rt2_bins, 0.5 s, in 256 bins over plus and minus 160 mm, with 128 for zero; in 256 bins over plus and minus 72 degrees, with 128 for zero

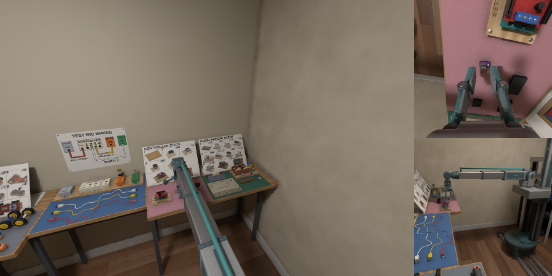R 940 3 855, 0 1 -100, 98 22 0, 26. Base. Camera 42 138 1623, 87 -32 -38, -34 -94 0

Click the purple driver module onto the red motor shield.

0 128 128 122 128 128 128 186 128 128 128
